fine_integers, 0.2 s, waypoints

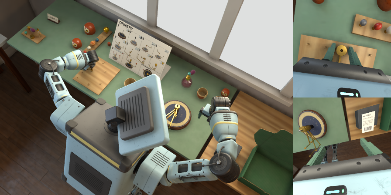R 447 -339 301, -1 0 -100, 0 -100 0, 110. L 462 586 24, 1 45 -89, 100 -1 0, 41. Base. Camera -224 -368 1635, 40 25 -88, 57 -82 2
44734,-33939,30133,-31409,23,203,11000,46228,58613,2385,-19737,-19513,-4709,4060,0,0,0

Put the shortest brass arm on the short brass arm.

44719,-33935,30165,-31413,13,-9,11000,46207,58599,2385,-19844,-19448,-4756,0,-4,13,-1
